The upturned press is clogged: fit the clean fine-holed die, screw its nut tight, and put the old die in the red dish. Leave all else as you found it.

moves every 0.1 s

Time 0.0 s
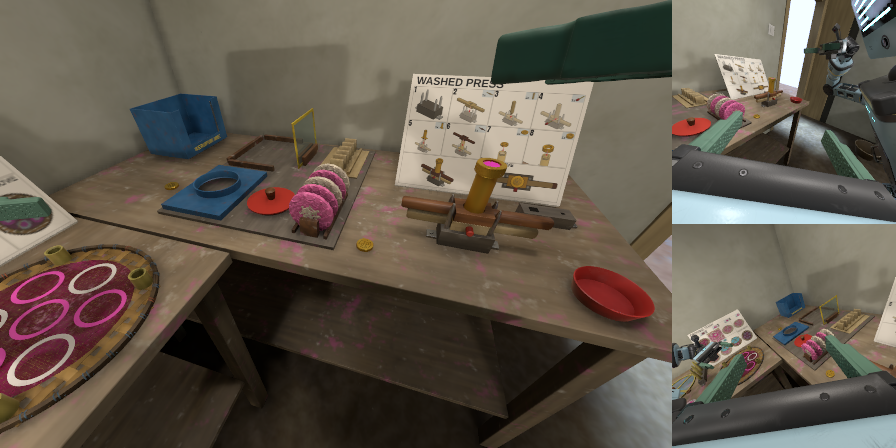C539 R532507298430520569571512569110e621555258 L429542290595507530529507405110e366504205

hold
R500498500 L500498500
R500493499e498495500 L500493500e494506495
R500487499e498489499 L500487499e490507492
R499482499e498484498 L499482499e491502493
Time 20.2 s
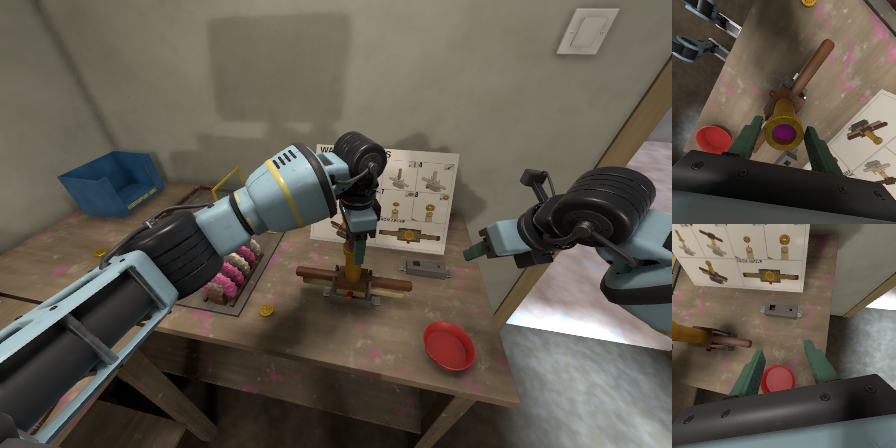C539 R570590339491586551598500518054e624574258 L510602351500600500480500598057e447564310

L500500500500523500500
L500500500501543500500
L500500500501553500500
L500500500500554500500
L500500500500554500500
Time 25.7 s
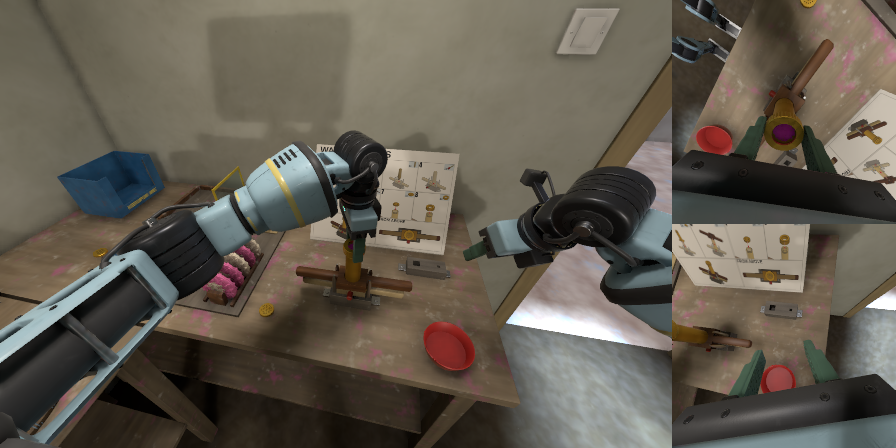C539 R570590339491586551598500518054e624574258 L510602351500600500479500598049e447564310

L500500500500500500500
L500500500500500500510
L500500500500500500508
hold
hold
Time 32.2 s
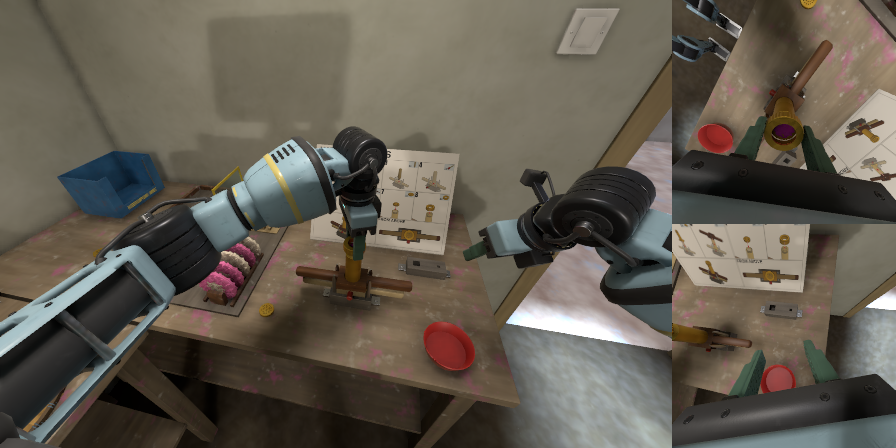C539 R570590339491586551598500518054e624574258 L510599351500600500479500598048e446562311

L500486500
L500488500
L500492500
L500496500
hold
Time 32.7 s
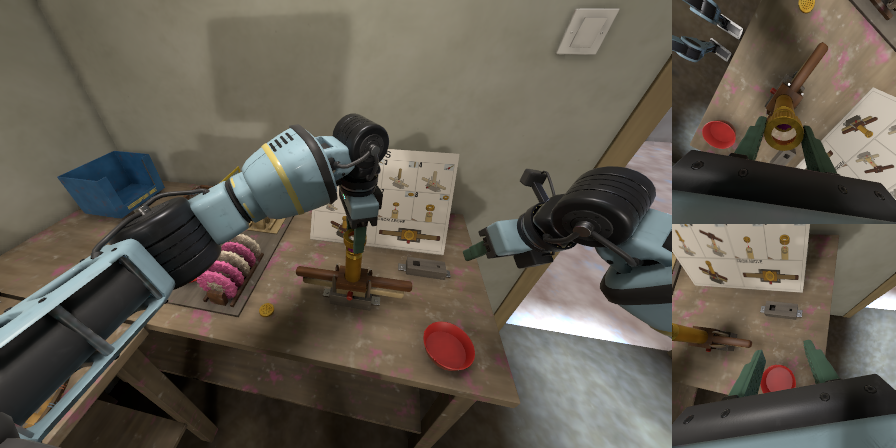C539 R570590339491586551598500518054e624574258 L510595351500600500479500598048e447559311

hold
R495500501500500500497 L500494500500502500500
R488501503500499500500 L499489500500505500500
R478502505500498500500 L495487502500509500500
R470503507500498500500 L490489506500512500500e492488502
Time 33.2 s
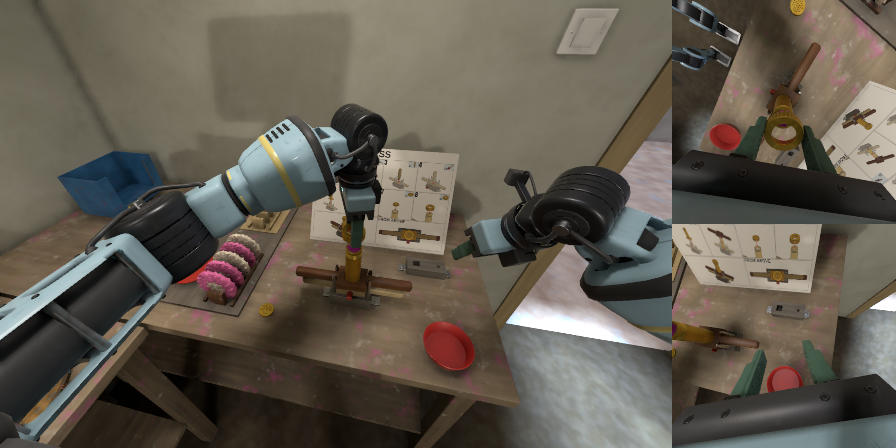C539 R563591340489586550598500520051e621575261 L508591351500600500489500599048e446557311

R462503510500497500500 L482501510500515500500e485494502
R456503511500496500500 L475515513500517500500
R454503511500496500500 L471522515500517500500
R454503512500497500500 L471522516501517500500
R455503511500497500500 L472522515501517500500
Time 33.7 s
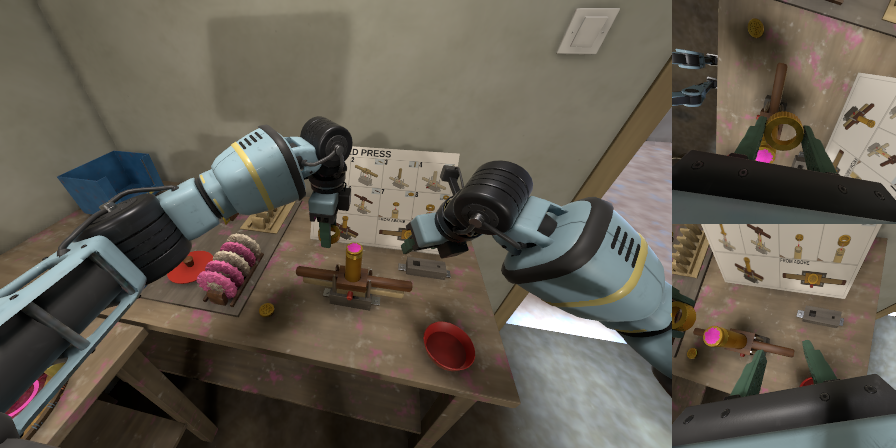C539 R539592346487586549596500526051e606576274 L494599358500600500521500598048e437558312

R455504511500496500500 L473521515500517500500
R455504511501496501500 L472522515500517500500
R455503511501496501500 L472522515500517500500
R460503509500497500500 L472522515501517500500
R466502508500497500500 L472522515501517500500
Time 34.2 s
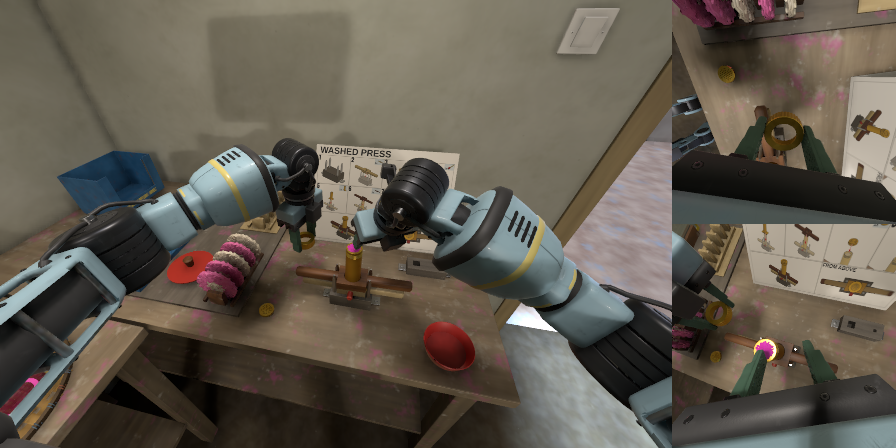C539 R515594351483586548594500533051e587575283 L479612366500600500551500586048e428563310

R476502506 L472522514500517500500
R485501504501499500500 L475522513500517500500
R494500501 L479525512501517500500
L483528510501516500500
R501500500 L488533506501514500500
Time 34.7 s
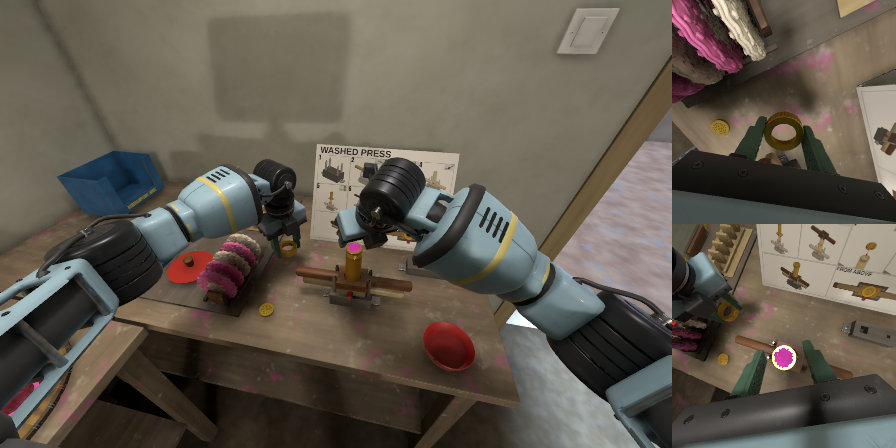C539 R509594352482586549594500534051e581574285 L467626373500600500576500565048e424567309

L493539503500512501500
L497539502500510501500
R500500500 L500534501501509500500
L500523500
L500513499
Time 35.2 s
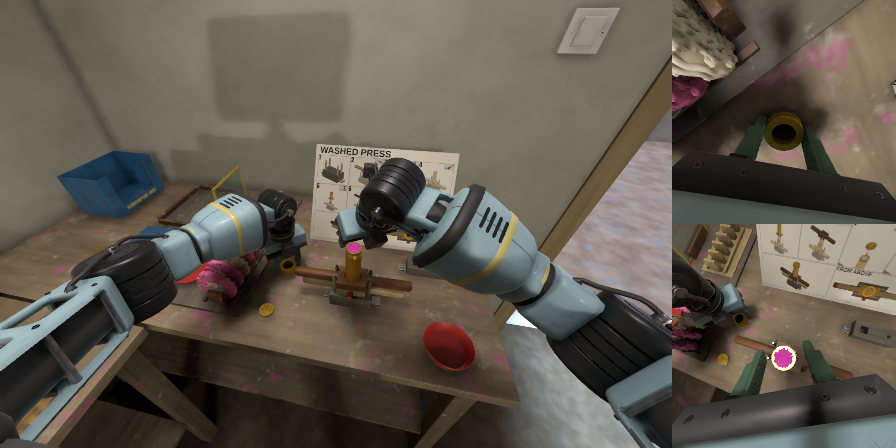C539 R509594352482586549594500534051e581574285 L466643373500600501585500553048e428575307

L500507500500500500500
L500505500
hold
hold
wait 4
R500500502
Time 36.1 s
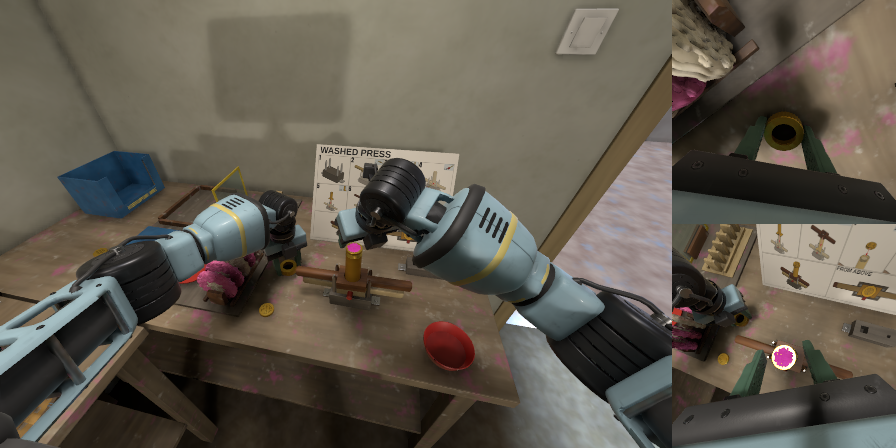C539 R509594352482586549594500534051e581574285 L465644374499600500585501553048e429575308

hold
hold
hold
R499501500 L500502500500500499518
R499503500 L500500500
R498506500
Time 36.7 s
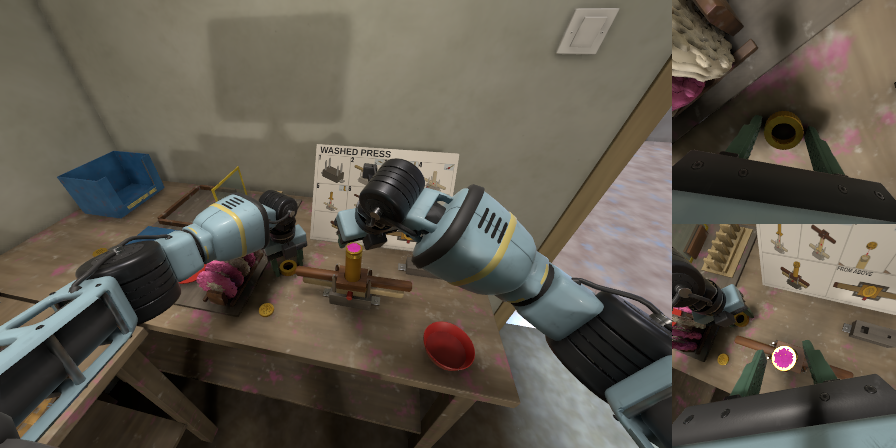C539 R509595352482586549594500534051e581574285 L466644373500600500585500553066e429575307

R498507499
R498506499
R499504499
hold
R500501500
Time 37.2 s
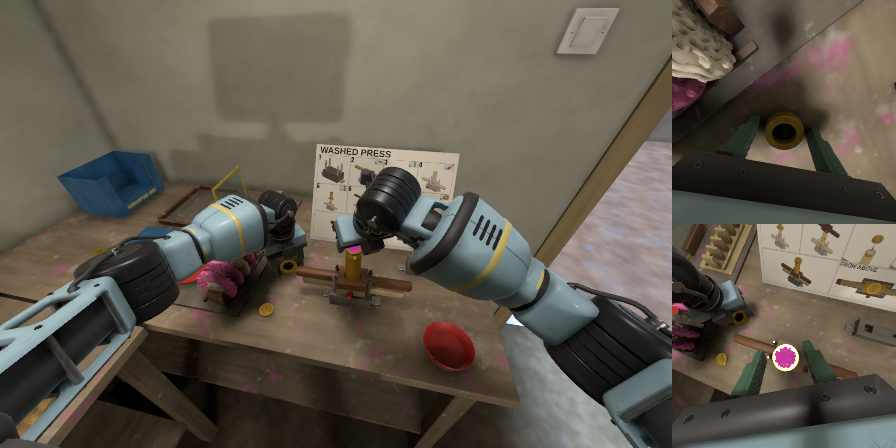C539 R508598352482586549594500534051e581576285 L465644373500600500585500553066e429575307

R500501500500500500471
hold
R500500500
hold
hold
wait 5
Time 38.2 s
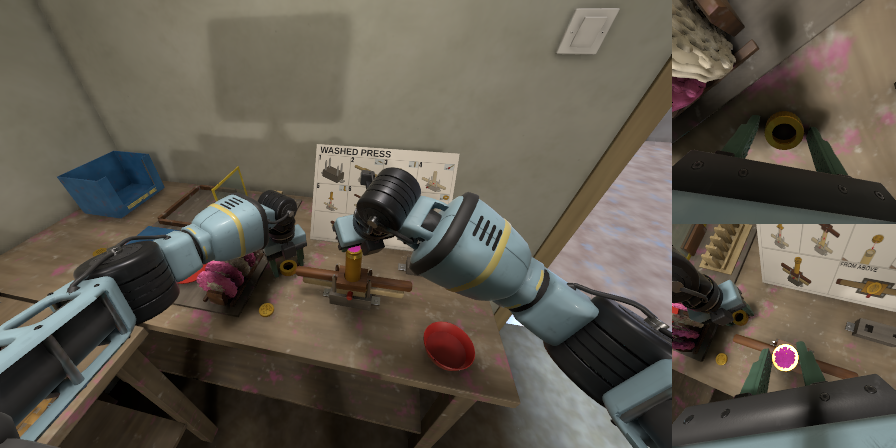C539 R508598352482586549594500534035e581576285 L465644373500600500585500553066e429575307

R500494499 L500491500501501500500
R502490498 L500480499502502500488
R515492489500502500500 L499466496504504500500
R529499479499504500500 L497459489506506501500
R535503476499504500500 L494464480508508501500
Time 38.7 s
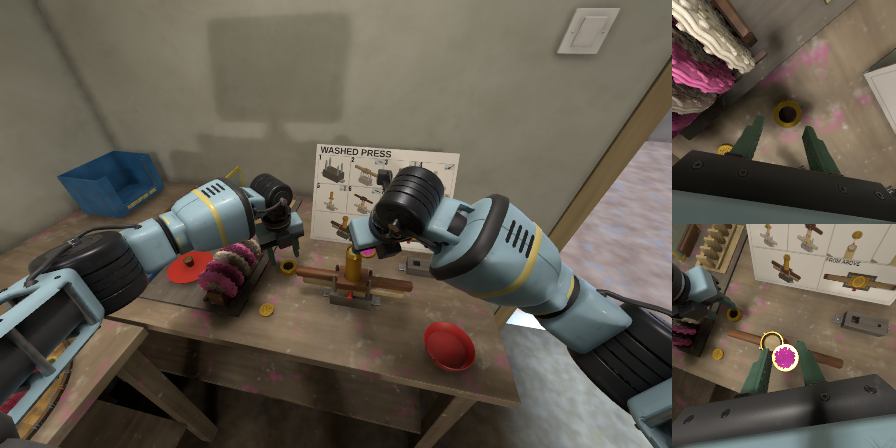C539 R517595346484586549595500531035e587576283 L465629370499600508588497547054e419570307

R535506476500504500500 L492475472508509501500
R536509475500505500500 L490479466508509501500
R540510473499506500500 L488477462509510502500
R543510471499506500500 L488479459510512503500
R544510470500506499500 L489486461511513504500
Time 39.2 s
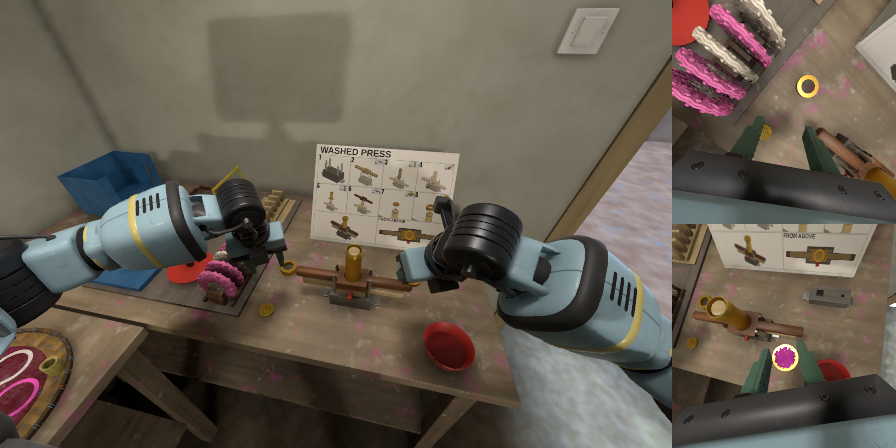C539 R539600332489585551598501521035e607582271 L459617350499596527596494527054e395566298

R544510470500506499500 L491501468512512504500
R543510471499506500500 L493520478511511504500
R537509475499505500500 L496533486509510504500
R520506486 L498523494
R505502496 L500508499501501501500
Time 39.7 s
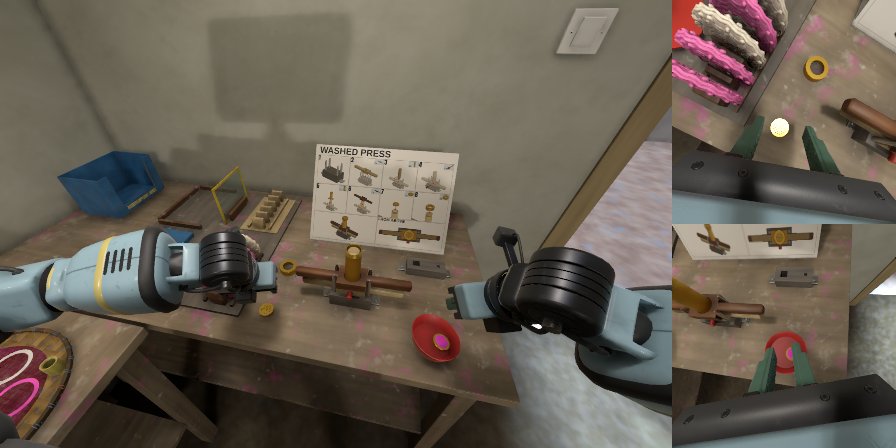C539 R556604320493585551599500513022e623583254 L456625342498591542599497511054e386570290

L500501501
R500500501
hold
R500501499500499500522
R500504500499497499500
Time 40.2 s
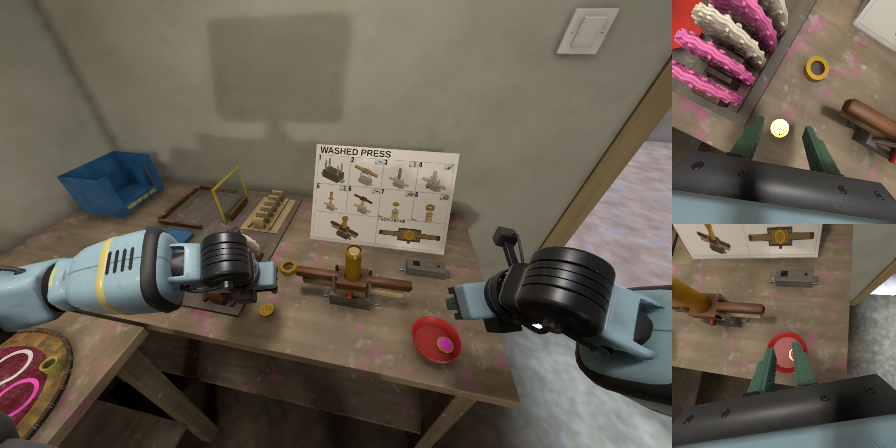C539 R556604320493586551599500514031e623583254 L457626341498591541599497511054e387570291

R500507500498494498500
R500510500497489497500
R500513499496486497500
R500515500496484497500
R500515500496484497500
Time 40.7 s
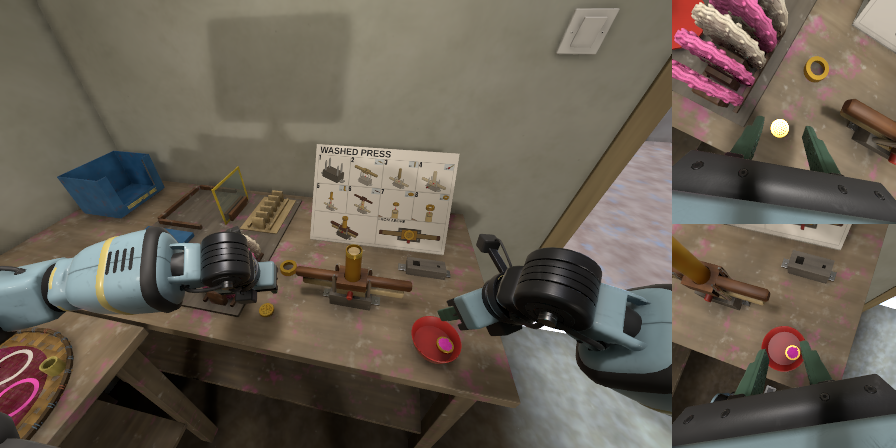C539 R556611320487589543593496538044e624583253 L457626341498591541599497511054e387570291

R500515500496484497500
R500514499496484498500
R501515499497484498500
R501515499497484498500
R500515500497483499500
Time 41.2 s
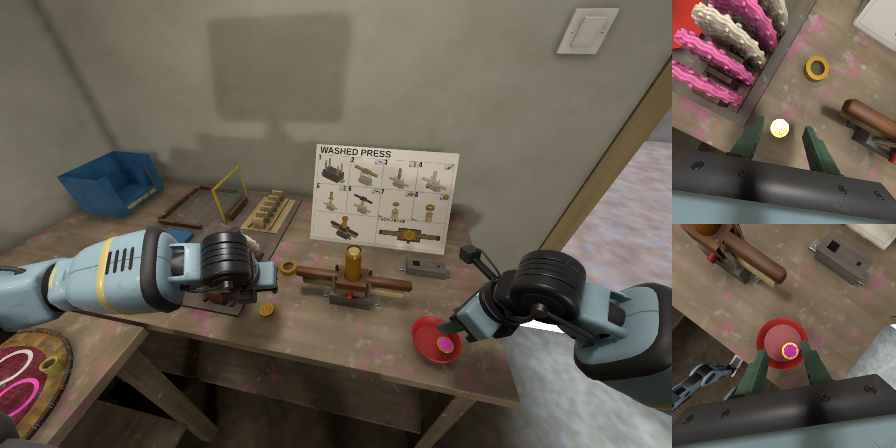C539 R556619320479593531576496565044e625583252 L457626341498591541599497511054e387570291

R500514500498483499500
R500515500498484499500
R500515499498484499500
R499514499498483500500
R500514499498483501500
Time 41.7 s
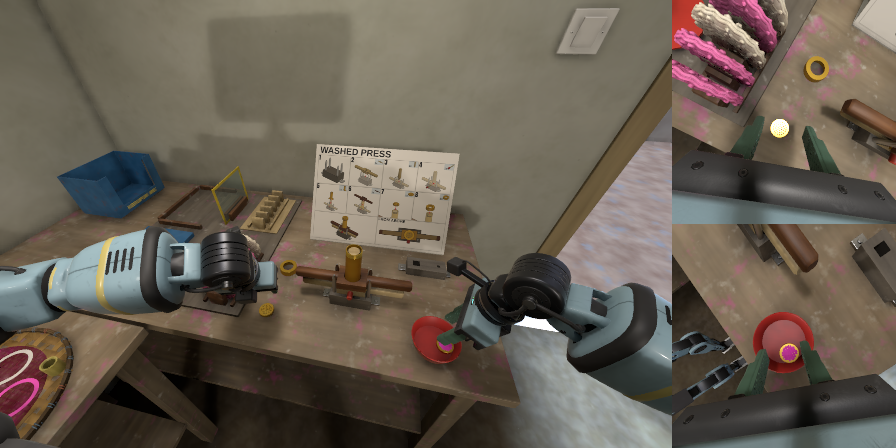C539 R556627320472594519551498586044e625584252 L457626341498591541599497511054e387570291

R500514500498484501500
R500513500499485501500
R501510500500489500500
R501507499500493500500
hold
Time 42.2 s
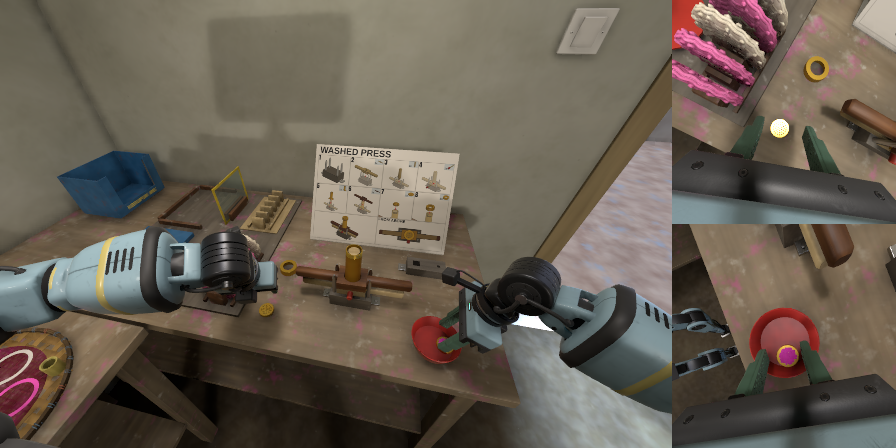C539 R556633320468594511532500595044e623585252 L457626341498591541599497511054e387570291

hold
hold
R501503500499500498500
R503508500498500496500
R503512499498500495500
R503514499498500494500
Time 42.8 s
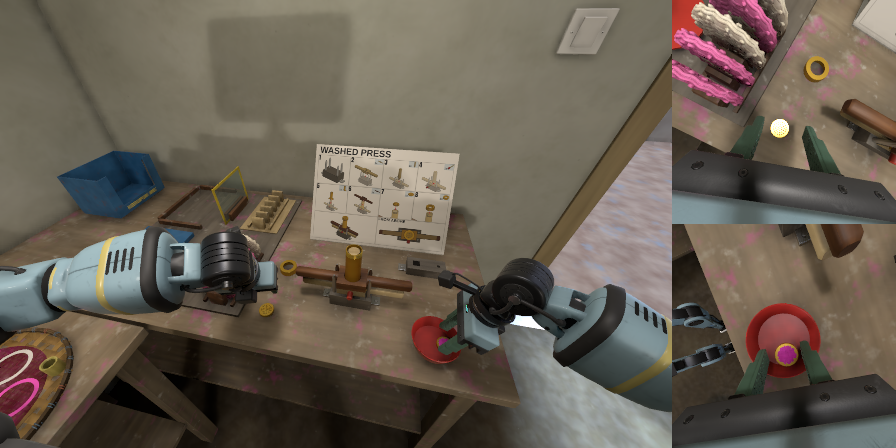C539 R557636319472596509532500595044e622585254 L457626341498591541599497511054e387570291

R502513499
R501511500
R500509500
R500506500
hold
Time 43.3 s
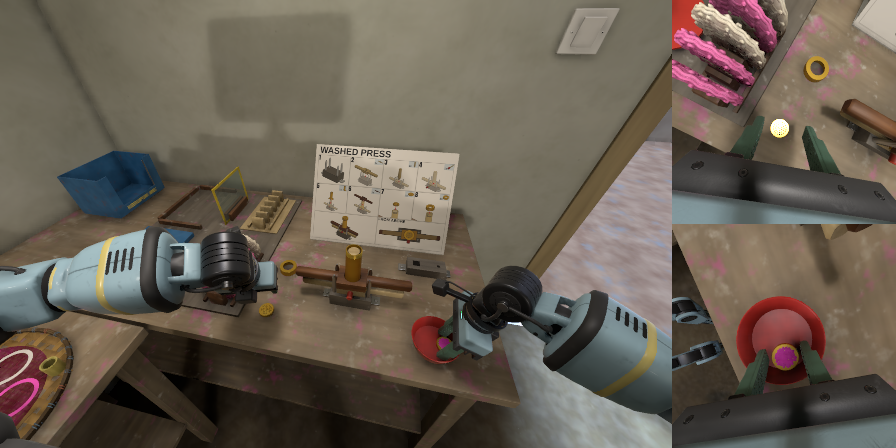C539 R557641319475597508532500595044e621587254 L457626341498591541599497511054e387570291

hold
R500501500500500500478
hold
hold
hold
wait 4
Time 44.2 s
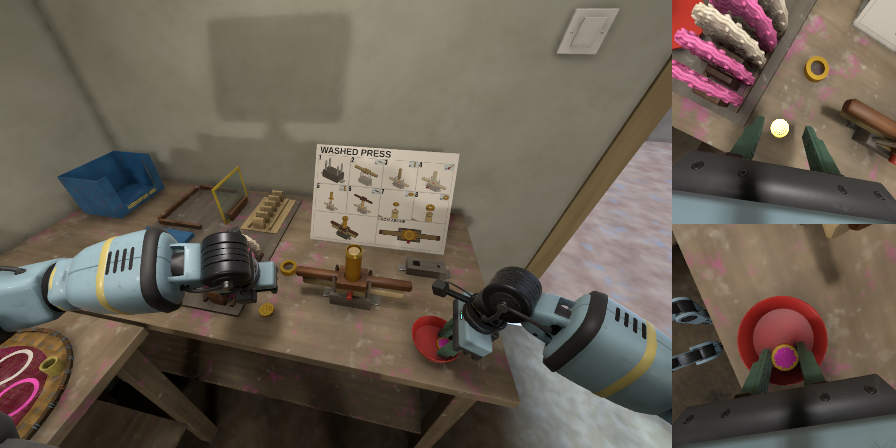C539 R557641319475597508532500595035e621587254 L457626341498591541599497511054e387570291

R500496500 L500504500501503500500
R499491501 L501509500502506501500
R498483501 L501515499503509502500
R498478500 L502519499504511502500
R499476500500503500500 L501518500504509501500
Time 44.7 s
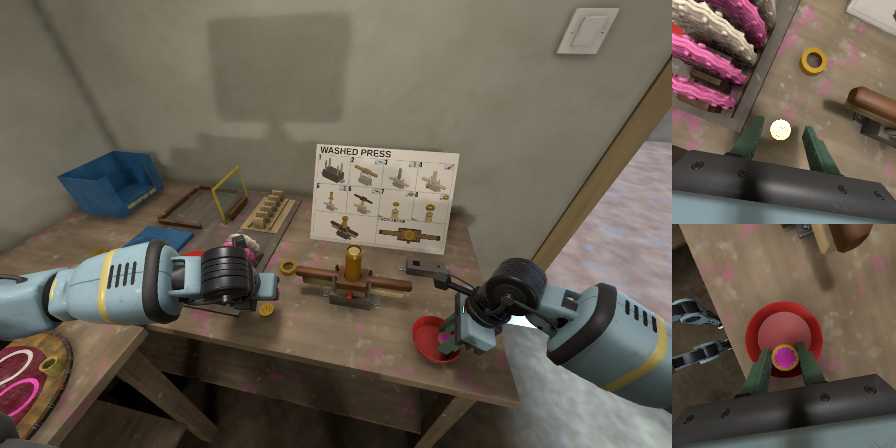C539 R557635319475597509532500595035e621585255 L457632341501589545600499498054e386573289

R500475499500507500500 L500514500
R502475497499511500500 L500508500501502500500
R503476496499515500500
R503476496500517500500
R503478496500516500500
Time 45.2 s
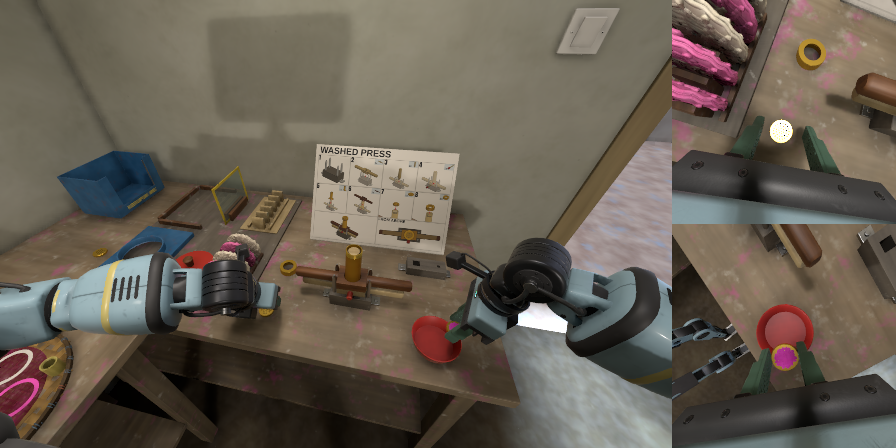C539 R558621318478597514553500585035e624580255 L457636341503588547600500493054e385574288

R502483497500512500500
R502488499500508500500
R501494499
R500498500
hold
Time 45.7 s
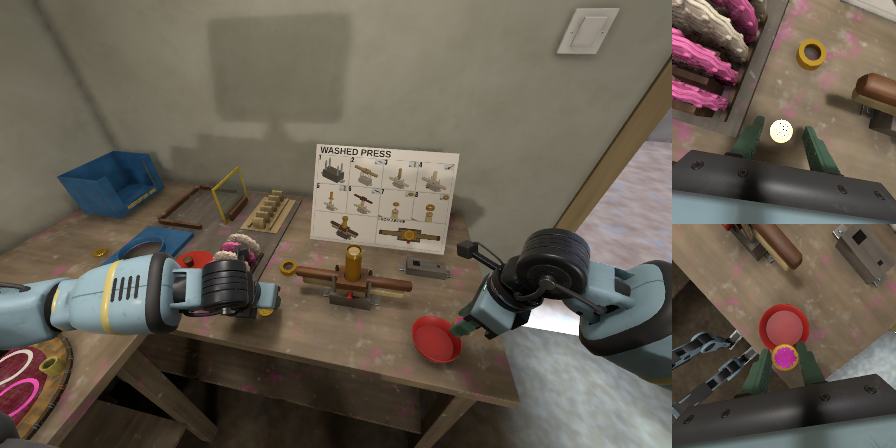C539 R559616317480597517564500577035e625579254 L457636341503588547600500493054e385574288

hold
L500502500
L500506500
L500510500
L500512500
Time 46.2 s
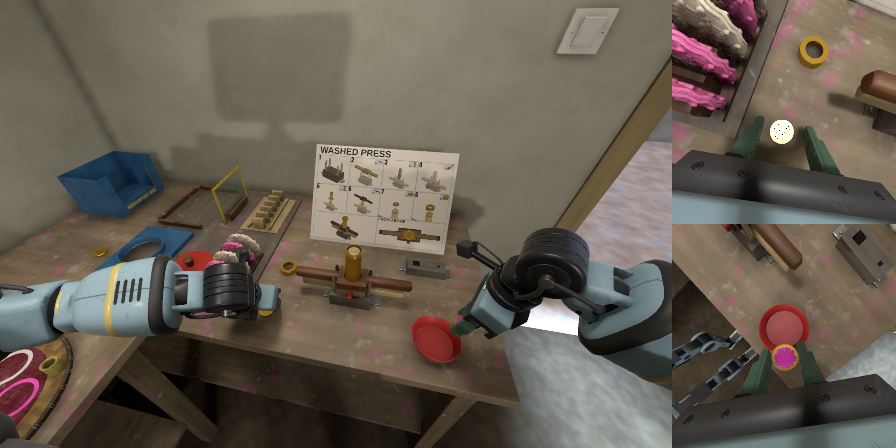C539 R559616317480597517564500577035e625579255 L457638341503588547600500493054e385575288

L500511499
L500507499
L500503500
hold
hold
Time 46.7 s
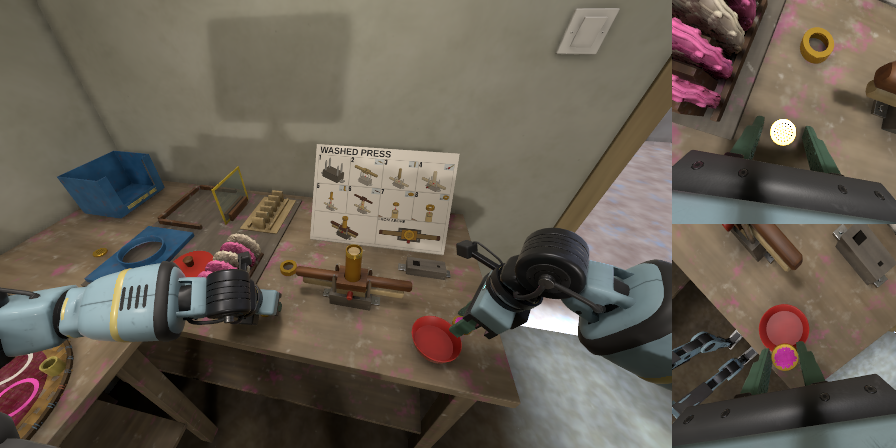C539 R559616317480597516563500577035e625579254 L457642341503588547600500493054e386577287

hold
hold
L500500500500500500468
hold
hold
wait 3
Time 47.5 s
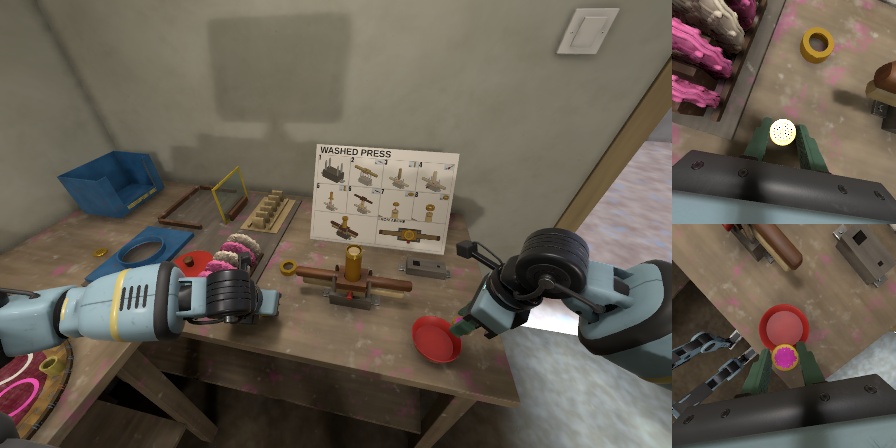C539 R559616317480597516563500577035e625579255 L457642341503588547600500493035e386577287

L500495500
L500487500
L502475500e499488504
L507463500e502483508
L517459500
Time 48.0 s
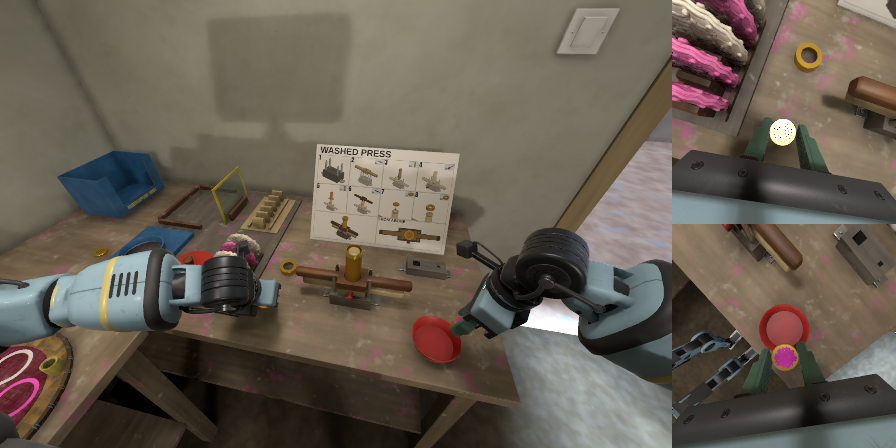C539 R559616317480597517564500577035e625579255 L459631341503588547600500493035e386572289

L530464499
L539470499
L542472499
L543472499
L542472498e539490522
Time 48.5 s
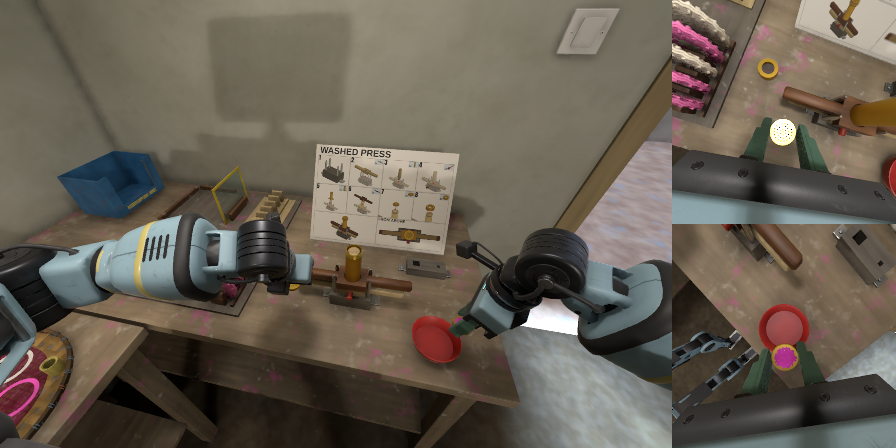C539 R559616317480597516564500577035e625579255 L479614341503588547600500493035e402570301

L542473498e541487520
L542473499
L542472499500500500500
L541473498
L536477499
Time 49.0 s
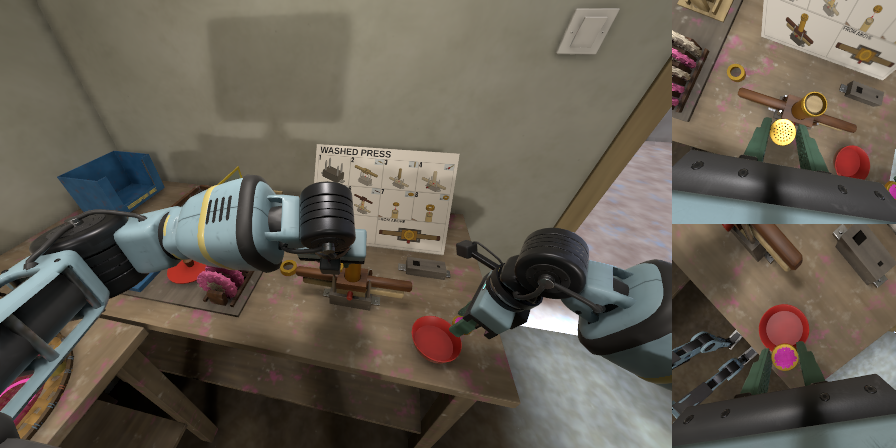C539 R559616317480597516563500577035e625579255 L502599341503588547600500494035e425563310

L526483499
L514490499
L505495500
hold
hold
